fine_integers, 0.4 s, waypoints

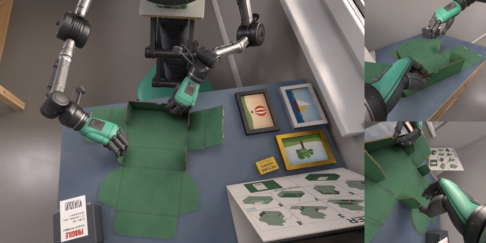R 679 -120 916, 37 15 -92, -2 99 15, 24, tips 15 27 125, 21 66 125, 4 67 125, -12 67 122, -28 69 109. L 492 34 878, 5 -52 -85, -99 11 -12, 0, tips 18 -45 122, 21 -57 126, 3 -55 124, -12 -53 121, -28 -52 109. Base. Camera 881 112 1626, -40 -3 -92, -8 100 0
67861,-11968,91551,158,27578,2117,2424,1514,2735,12460,2073,6648,12540,386,6670,12496,-1248,6707,12151,-2796,6913,10883,49249,3356,87755,17996,-20794,6340,0,1810,-4528,12246,2145,-5687,12563,312,-5457,12445,-1193,-5283,12119,-2755,-5193,10910,0,0,0

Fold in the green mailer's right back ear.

67976,-12294,87848,-69,27468,2265,2435,1505,2742,12462,2070,6555,12454,388,6687,12502,-1249,6760,12152,-2791,6941,10881,49175,3308,86518,18096,-20699,6012,0,2234,-8293,9707,1910,-3211,11328,482,-4237,11873,-1149,-4904,11962,-2692,-5196,10852,-1,16,-1
